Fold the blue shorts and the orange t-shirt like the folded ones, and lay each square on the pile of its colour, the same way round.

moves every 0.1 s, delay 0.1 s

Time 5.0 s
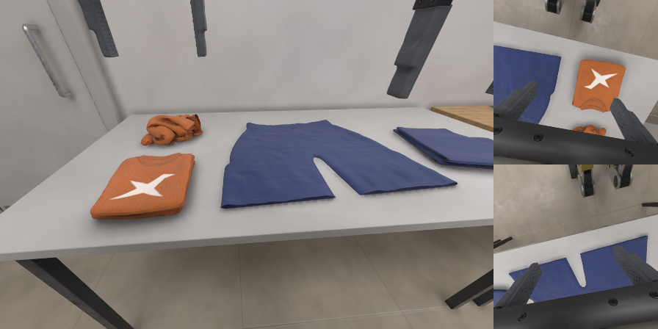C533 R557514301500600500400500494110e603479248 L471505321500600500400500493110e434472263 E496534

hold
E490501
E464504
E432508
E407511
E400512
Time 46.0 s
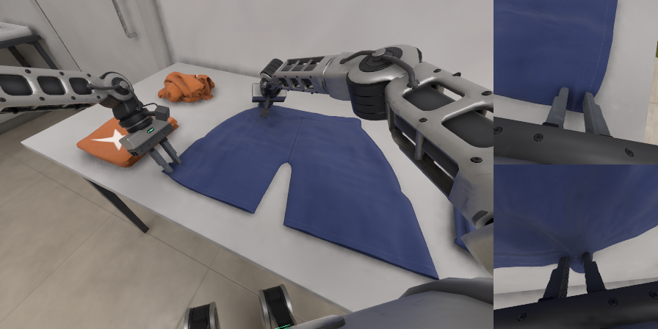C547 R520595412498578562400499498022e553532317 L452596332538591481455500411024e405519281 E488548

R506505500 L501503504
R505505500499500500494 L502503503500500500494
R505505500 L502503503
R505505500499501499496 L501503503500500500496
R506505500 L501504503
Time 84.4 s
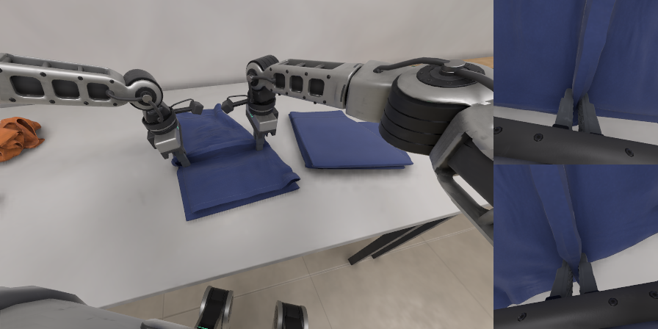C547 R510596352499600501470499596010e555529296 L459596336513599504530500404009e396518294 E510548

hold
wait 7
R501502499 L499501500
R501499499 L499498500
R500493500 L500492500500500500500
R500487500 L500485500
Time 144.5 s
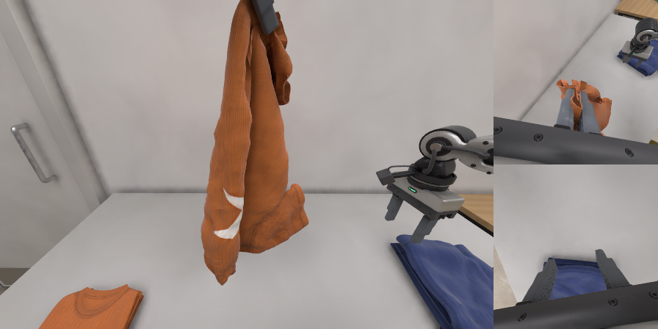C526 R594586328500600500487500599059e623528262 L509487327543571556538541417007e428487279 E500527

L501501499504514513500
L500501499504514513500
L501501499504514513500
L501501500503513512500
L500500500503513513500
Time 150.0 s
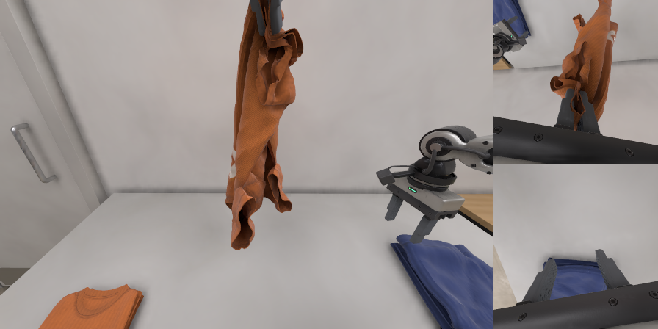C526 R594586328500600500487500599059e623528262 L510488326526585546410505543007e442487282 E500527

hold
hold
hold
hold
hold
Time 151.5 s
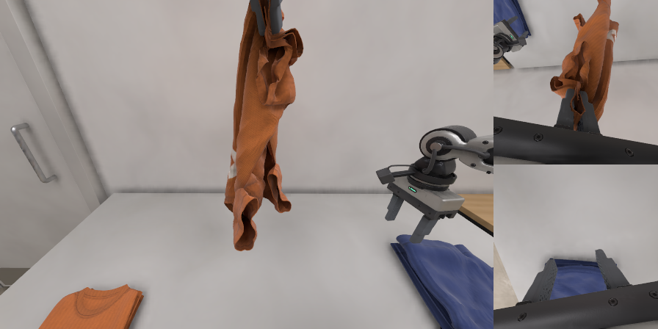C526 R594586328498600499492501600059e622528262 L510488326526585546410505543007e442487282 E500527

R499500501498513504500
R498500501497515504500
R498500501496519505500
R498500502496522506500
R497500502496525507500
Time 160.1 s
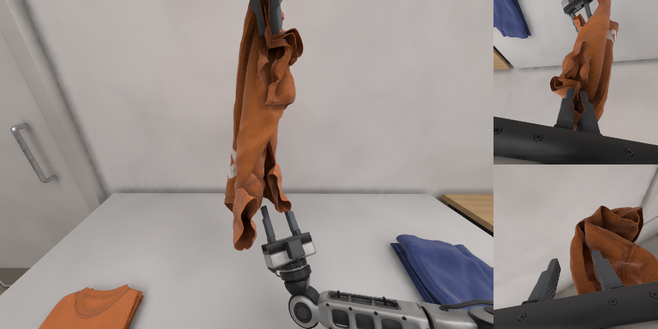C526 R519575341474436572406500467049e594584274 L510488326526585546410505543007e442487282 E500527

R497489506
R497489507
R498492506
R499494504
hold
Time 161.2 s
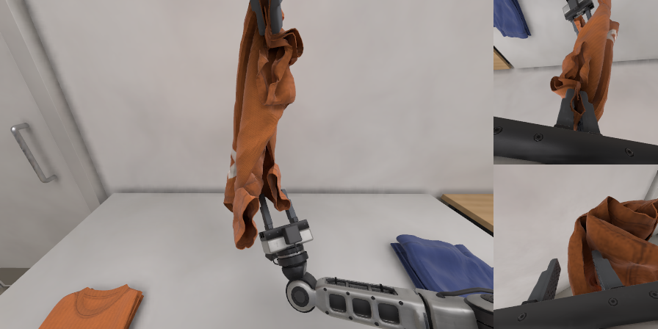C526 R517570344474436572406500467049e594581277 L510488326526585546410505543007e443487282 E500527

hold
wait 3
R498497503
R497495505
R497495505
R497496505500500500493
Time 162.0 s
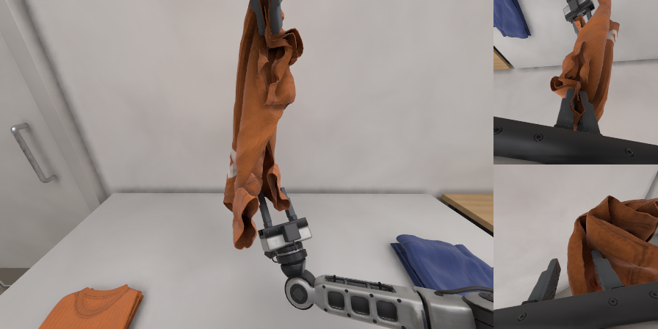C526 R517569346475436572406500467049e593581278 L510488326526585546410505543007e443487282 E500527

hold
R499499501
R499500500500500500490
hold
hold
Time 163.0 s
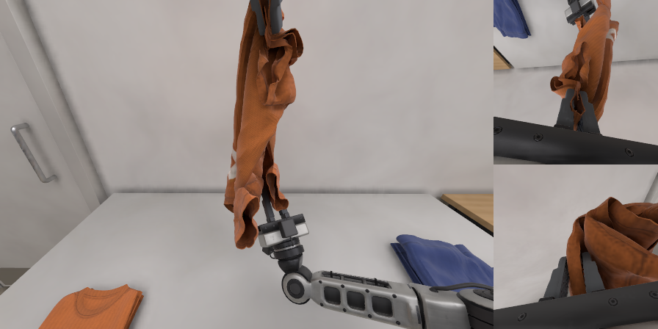C526 R516568347475436572406500467021e592581278 L510488326526585546410505543007e443487282 E500527

hold
hold
hold
hold
hold
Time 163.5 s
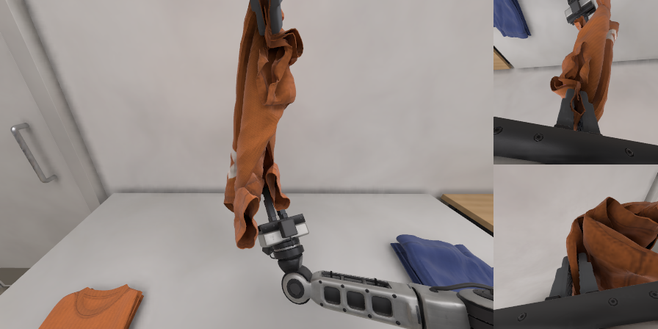C526 R516568347475436572406500467011e592581278 L510488326526585546410505543007e443487282 E500527

hold
hold
hold
hold
hold
hold
hold
hold
hold
hold
hold
hold
hold
hold
hold
hold
hold
hold
hold
hold
hold
hold
hold
hold
hold
hold
hold
hold
hold
hold
hold
hold
hold
hold
hold
hold
hold
hold
hold
hold
hold
hold
hold
hold
R500500500500500500495
R500500500500500500495
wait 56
R501500500
R502500499499499499500 L499500500
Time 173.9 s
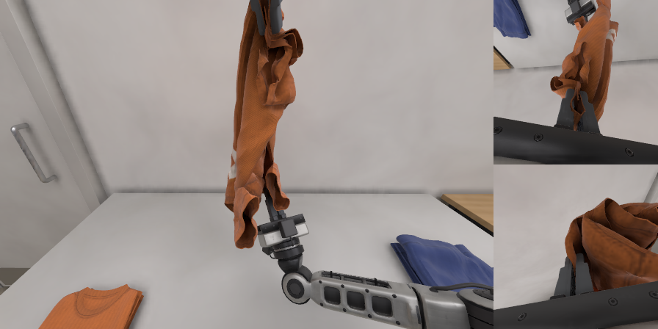C526 R516568347475436572406500467003e592581278 L510488326526585546410505543007e443487282 E500527

R505499499498498499500 L498500500
R507499499497497498500 L497500499
R510500499497495498500 L496500500
R512500499496494497500 L495500500
R514500499495494496500 L494501500
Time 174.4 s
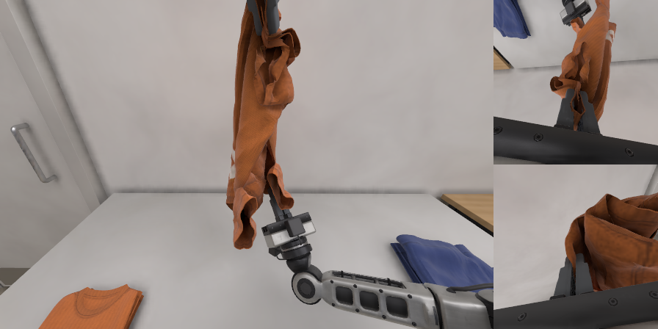C526 R519568346468440573408501461003e600577276 L508489326526585546410505543007e441487282 E500527

R516500499494493496500e524480491 L493501500
R518499498493492496500e525477490 L492502500
R519499498493491496500 L491503500
R518499498493490495500 L491504500
R517498498493490495500 L491503501e490500498
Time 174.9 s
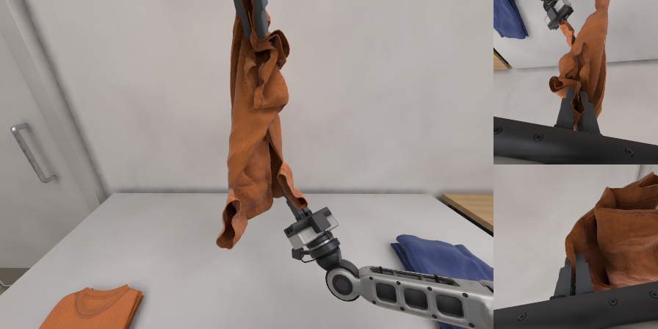C526 R528567346455451574414502449003e611568271 L505490326526585546410504543007e437488282 E500527

R517498498493490495500 L491504500
R516498498492490495500 L491504500
R515498498492491495500 L491505500
R514498498493491495500 L491505500
R513497498495491493500 L491506500
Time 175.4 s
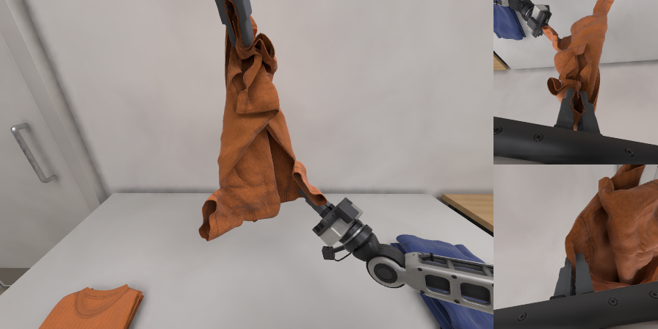C526 R537566344437467570425502434003e621556262 L500492326526585546410505543007e431489282 E500527

R513496498497493491500 L490506500
R513491498499494488500 L489508500
R513487498500494487500 L488510500
R513482498501495486500 L488512499
R512478498502495486500 L488513499
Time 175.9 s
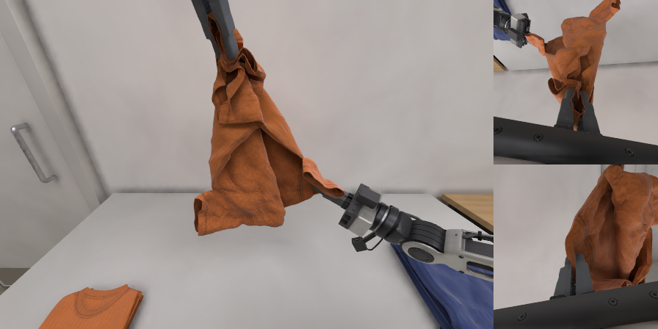C526 R545561343422486561437513423003e627543253 L493497326526585546410504543007e423493283 E500527

R511475498502495486500 L488515499
R511473498502495486500 L488517499
R509471498501495486500 L489517499
R508471498501495486500 L490518499
R506471497502495486500 L492518499
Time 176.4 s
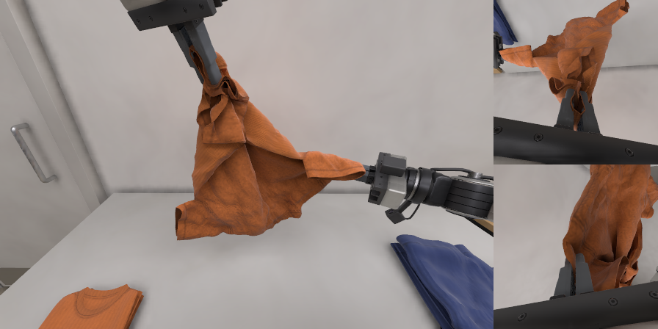C526 R551548342416504555449530419003e629535248 L488505326526585546410505543007e415498283 E500527

R504472497502495486500e498479499 L494518499
R502474498504495486500e496478503 L497518499
R500475498507494487500 L499519499
R500475497510494487500 L500519499
R500475497511494487500 L501519499
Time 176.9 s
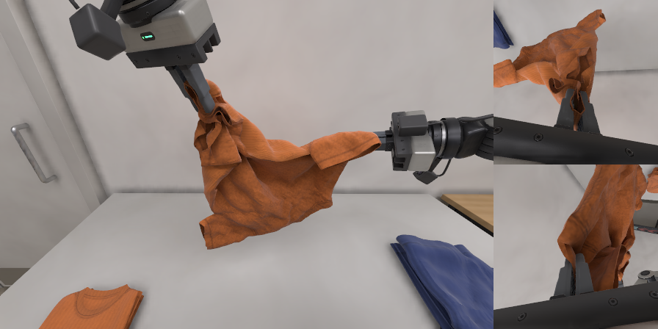C526 R553532341415524547469549419003e627523249 L485517325526585546410505543007e409505284 E500527

R499475497512494487500 L501519499
R498475497512494487500 L501520499
R497475496512493486500 L502521499
R497474496512493486500 L503522499
R496474497512494487500 L503522499
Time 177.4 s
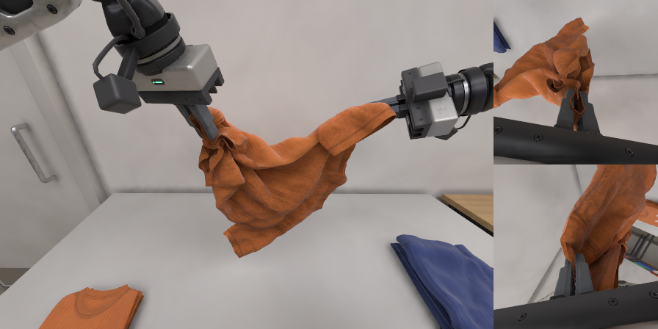C526 R552518339417536543495572430003e624515251 L486528325526585546410504543007e407510285 E500527

R495474496511494487500 L504522499
R494474496511494487500 L505523499e499506502
R494475496512494488500 L506524499
R494476496511494488500 L506522499
R494478496509495489500e489482502 L507520499
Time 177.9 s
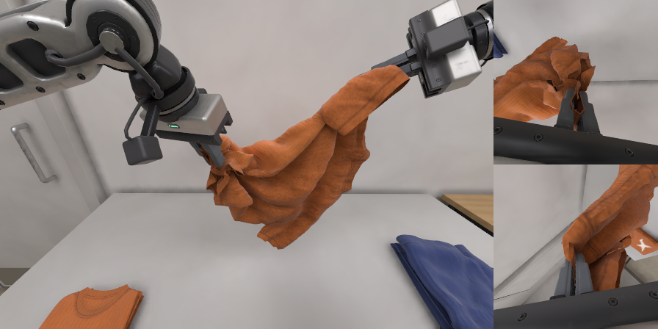C526 R550505337422545543519583447003e620508253 L488540324526585546410504543007e406514286 E500527

R493481497508496491500e490483501 L507518500
R494484498507496492500 L506515500
R495487498506497494500 L505512499
R496490498505498496500 L504509499
R497493499503498497500 L503506499
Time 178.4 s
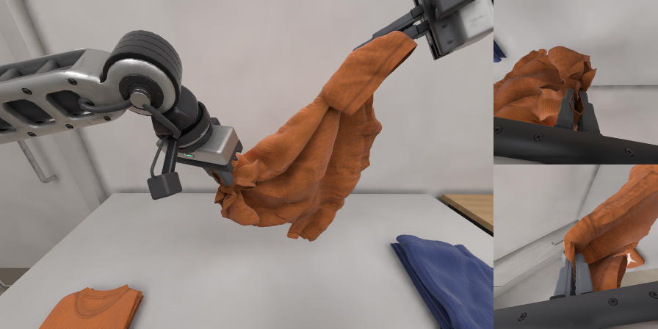C526 R546495335427552544538585462003e615500254 L492549324526585546410504543007e408517289 E500527

R498496500502499498500 L502504500
hold
L500501500
hold
hold
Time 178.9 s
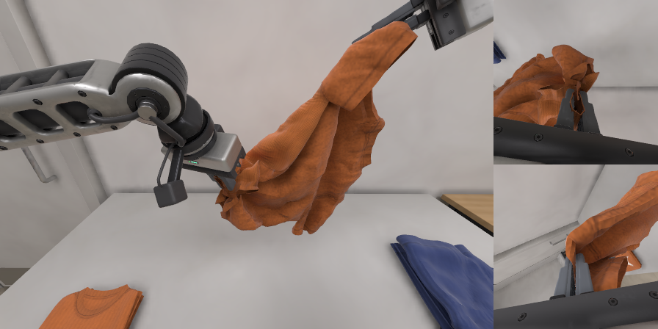C526 R545494335428553545540585465003e614499254 L492551324526585546410504543007e408518289 E500527

hold
hold
hold
hold
hold
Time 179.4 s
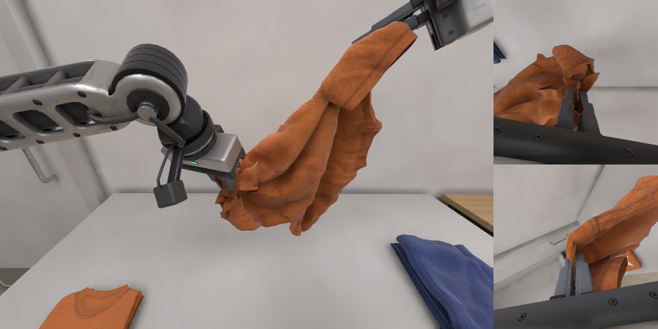C526 R545494335428553545540585465003e614499254 L492551324526585546410504543007e408518289 E500527

hold
hold
hold
hold
hold
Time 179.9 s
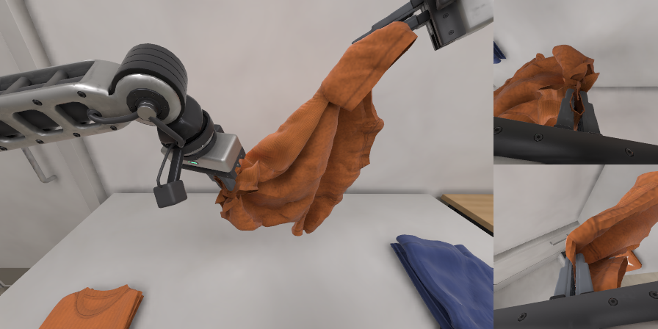C526 R545494335428553545540585465003e614499254 L492551324526585546410504543007e408518289 E500527

hold
hold
hold
hold
hold
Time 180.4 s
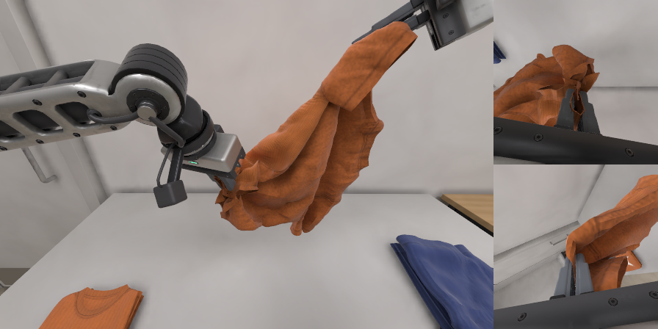C526 R545494335428553545540585465003e614499254 L492551324526585546410504543007e408518289 E500527

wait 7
L502502500
L504506501
L508511501
L512515501
L515521502
L518525502
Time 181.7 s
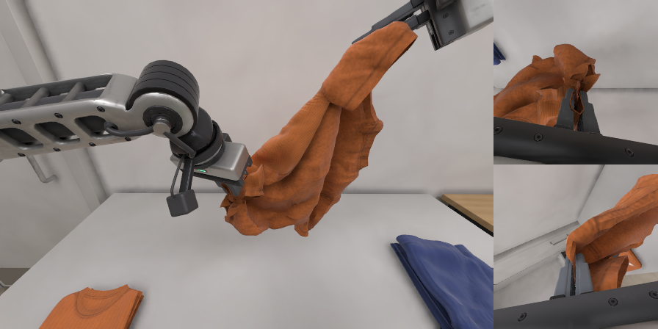C526 R545494335428553545540585465003e614499254 L496556324526585546410504543007e411519291 E500527

L520527503
L520528503
L518525502
L515521501
R500499499 L511517501
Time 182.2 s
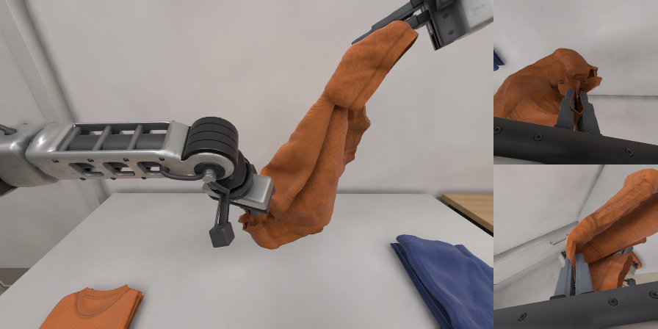C526 R545494335428553545540585465003e614499254 L506570326526585546410504543007e420526297 E500527

L509513501500500500513
L506510500
R500500500 L504507500500500500530
L502505500
L502504500500500500520
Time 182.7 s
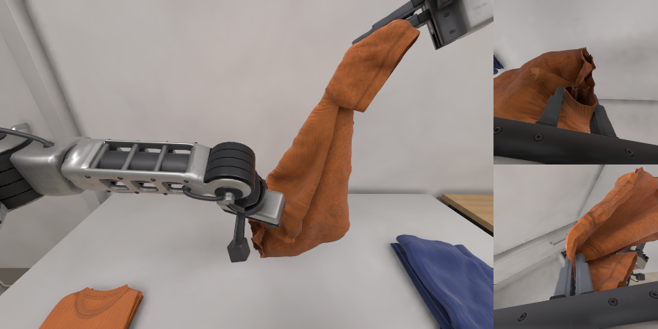C526 R545493335428553545540585465003e614499254 L511577326526585546410504542040e425529299 E500527

L501503500
L500501499500500500503
L496497496496500500500
L490491493492500500503
L481484488491500500500
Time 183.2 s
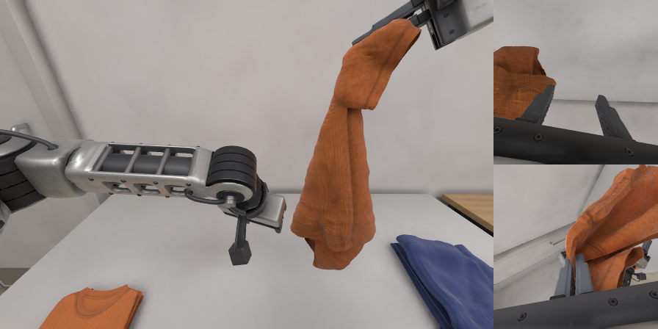C526 R545493335428553545540585465003e614499254 L510577325526587543410506542066e423529298 E500527

L474480483491500500500
L469477479491500500500e471487485
L466477477491500501505
L466480478493499500500
L466484479495498499503
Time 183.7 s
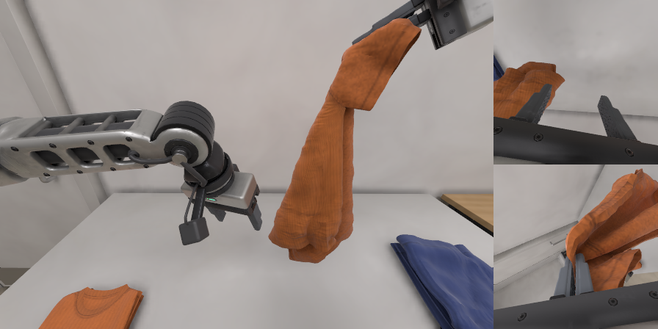C526 R545493335428553545540585465003e614499254 L494566315526593528409513540071e407523290 E500527

L465487480499496499500
L464488481503494498500
L462489480505493498500
L461491480505493498505
L463493482505494498500
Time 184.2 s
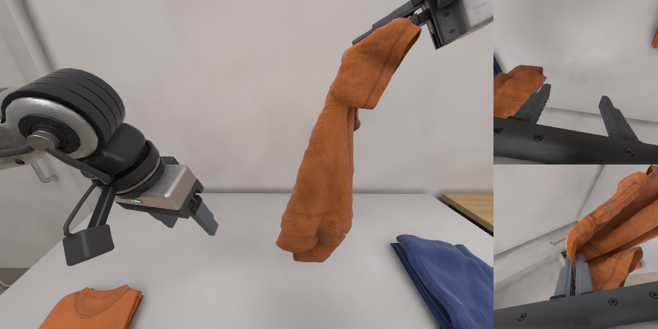C526 R545493335428553545540585465003e614499254 L474559303526591533406515532079e388525273 E500527

L466494484504494498500
L473496487503495498500
L482497492502497499500
L491498497
hold
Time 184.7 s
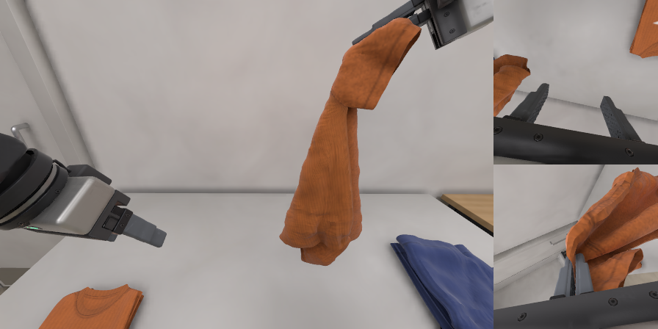C526 R545493335428553545540585465003e614499254 L459556297526587541405517525079e378528257 E500527

hold
hold
hold
hold
hold
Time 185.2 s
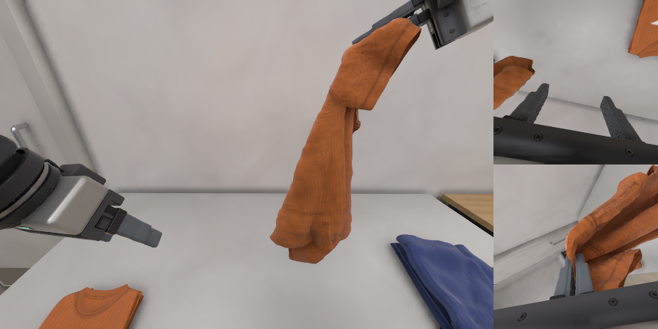C526 R545493335428553545540585465003e614499254 L459556297526587541405517525079e378528257 E500527

hold
hold
hold
hold
hold
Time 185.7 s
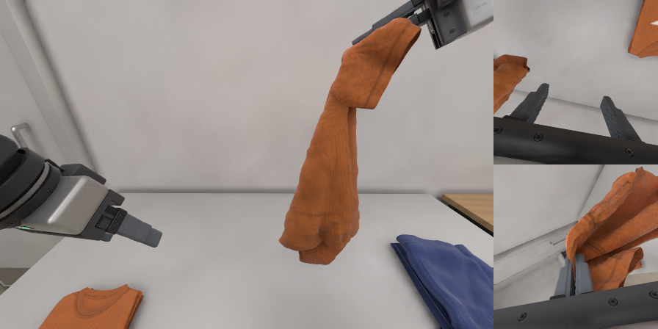C526 R545493335428553545540585465003e614499254 L459556297526587541405517525079e378528257 E500527

hold
hold
hold
hold
hold
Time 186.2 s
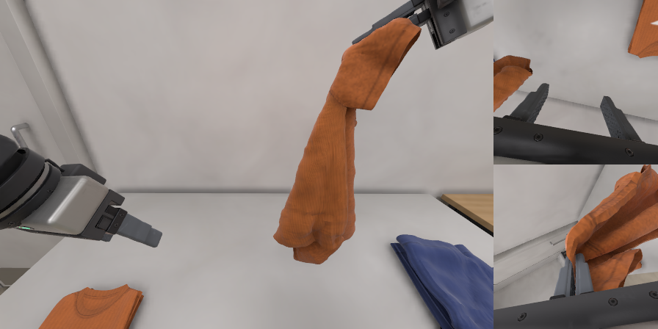C526 R545493335428553545540585465003e614499254 L459556297526587541405517525079e378528257 E500527

hold
hold
hold
hold
hold
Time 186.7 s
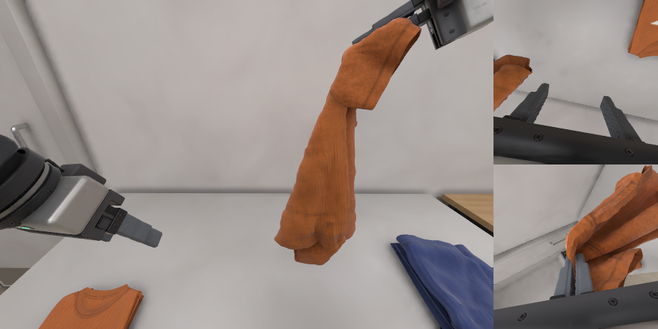C526 R545493335428553545540585465003e614499254 L459556297526587541405517525079e378528257 E500527

hold
hold
hold
hold
hold
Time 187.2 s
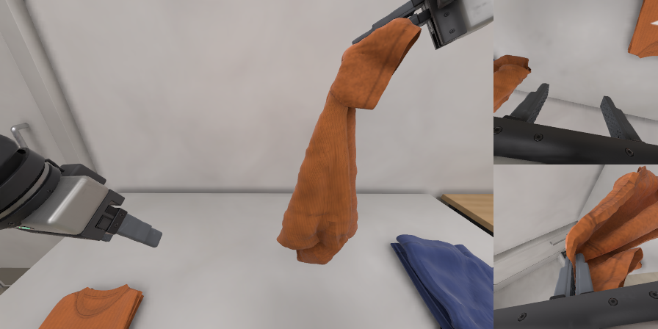C526 R545493335428553545540585465003e614499254 L459556297526587541405517525079e378528257 E500527

hold
hold
hold
hold
hold
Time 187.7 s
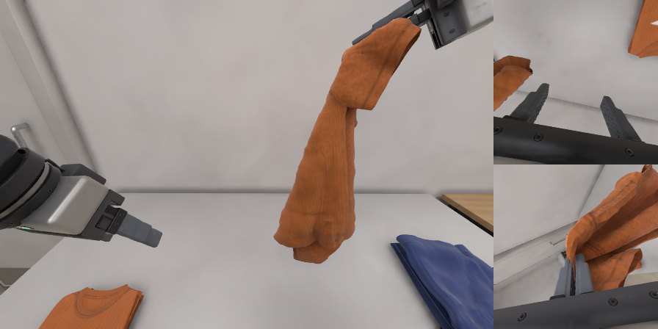C526 R545493335428553545540585465003e614499254 L459556297526587541405517525079e378528257 E500527

hold
R500500500500499499500
R500500500501498498500
R499500500503497498500
R499499499504496497500
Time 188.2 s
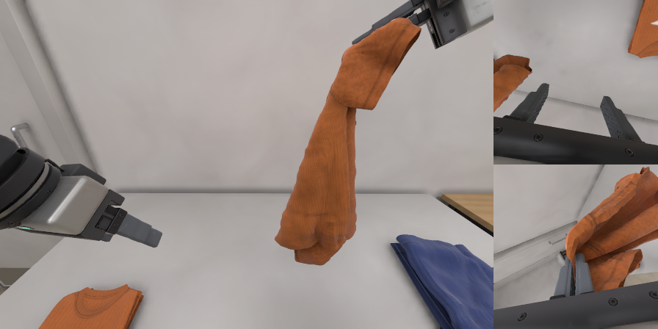C526 R545493335428554544543584467003e614499255 L459556297526587541405517525079e378528257 E500527

R499499499506495495500
R498499500508494493500
R497500500509492492500
R497500499509491491500
R498499498510490490500
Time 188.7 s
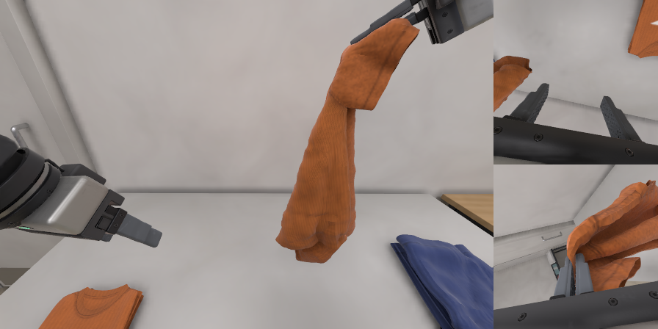C526 R544493335429556543554582482003e613498256 L459556297526587541405517525079e378528257 E500527

R498499498511490490500
R497499499511490490500
R497499499511489490500
R497499499511489490500
R497499499512490490500
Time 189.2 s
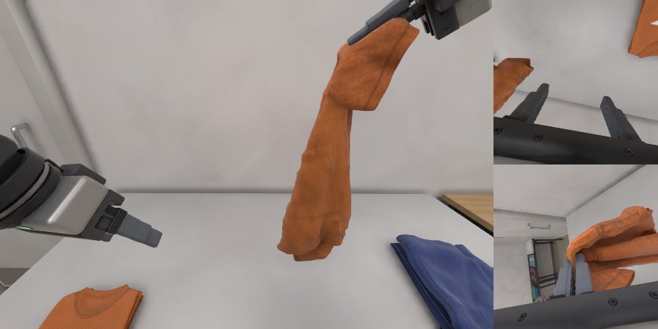C526 R543493334432561541570571510003e611497258 L459556297526587541405517525079e378528257 E500527

R497499498512490490500
R497499498511490490500
R498500499511490490500e496495500
R498499499511490490500
R497499498511489490500
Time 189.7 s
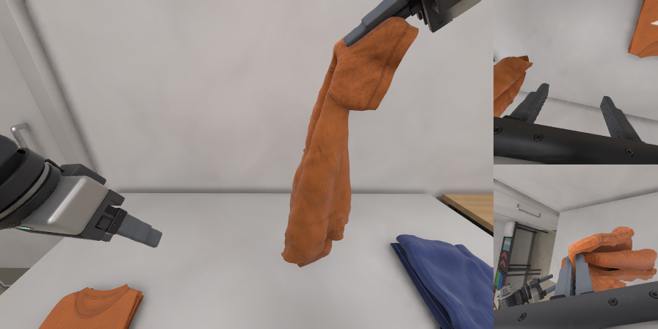C526 R541492334436565542577551538003e609496259 L459556297526587541405517525079e378528257 E500527

R497499498511489490500
R497500499511490490500
R497499499511489490500
R497499498511488491500
R498499498511489492500
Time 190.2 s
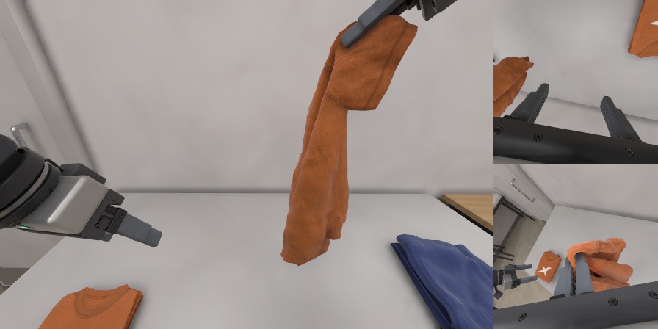C526 R540492333440568543574525563003e608495260 L459556297526587541405517525079e378528257 E500527

R498499498511489491500
R498499498511488491500
R497499498511488491500
R497500499511489492500
R497499499512488492500
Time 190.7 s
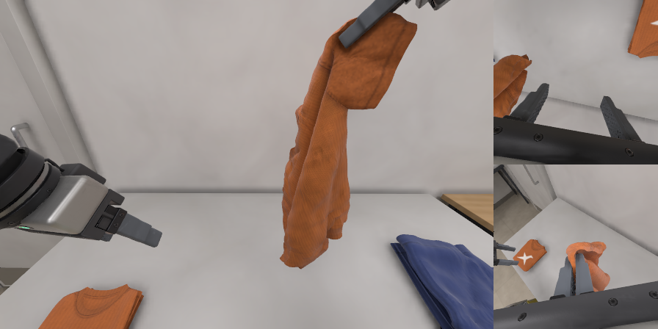C526 R538491332442568545560498580003e608495261 L459556297526587541405517525079e378528257 E500527

R498499498511488491500
R498499498511489491500
R497499498511489491500
R497500498511488492500e501499499
R497500498511488492500
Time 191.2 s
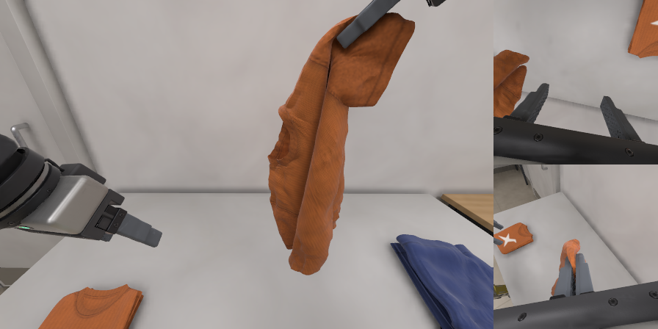C526 R537491331444568547535469588003e608496262 L459556297526587541405517525079e378528257 E500527

R498499498511489492500
R498499498510489492500
R498499498509491493500
R498500498508492494500
R499499499506493495500
